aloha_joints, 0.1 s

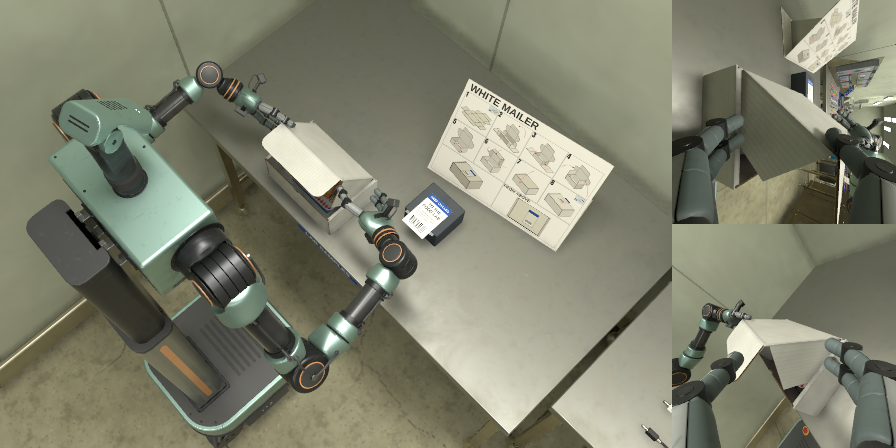R joints -2 31 104 96 -69 58, 481 -171 1033, 31 89 -33, 67 -45 -59, 89, tips 0 -54 146, 12 52 147, -12 53 147. L joints -1 18 104 72 -73 102, 491 131 980, 34 -80 -49, -3 -53 85, 91, tips 0 55 146, 12 -52 147, -12 -53 147. Torso joints 808. Base. Camera -47 -759 2672, 24 32 -92, 74 -67 -4
[-0.013, 0.308, 1.823, 1.259, -1.283, 1.779, 0.72, 0.000, 0.055, 0.146, 0.012, -0.052, 0.147, -0.012, -0.053, 0.147, -0.031, 0.541, 1.809, 1.682, -1.206, 1.008, 0.71, 0.000, -0.054, 0.146, 0.012, 0.052, 0.147, -0.012, 0.053, 0.147, 0.808, 0.000, 0.000, 0.000]

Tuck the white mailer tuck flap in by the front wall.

[-0.014, 0.309, 1.833, 1.246, -1.288, 1.776, 0.70, 0.000, 0.053, 0.146, 0.012, -0.053, 0.147, -0.012, -0.053, 0.147, -0.030, 0.566, 1.856, 1.660, -1.213, 0.800, 0.71, 0.000, -0.054, 0.146, 0.012, 0.053, 0.147, -0.012, 0.053, 0.147, 0.808, 0.000, 0.000, 0.000]
